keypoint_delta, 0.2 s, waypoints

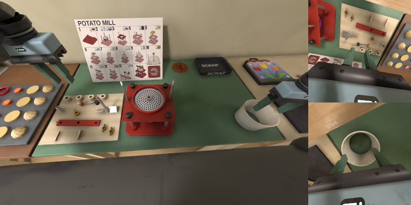R 445 343 200, 0 100 0, -99 0 10, 78. L -285 227 238, 1 100 -1, -100 1 -6, 31. Base. Head -4 56. Camera 451, 0 83 55, 100 0 0

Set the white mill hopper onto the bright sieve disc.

R500504500500499500500500501 L500500500500500500500500500 B500500500 E500499
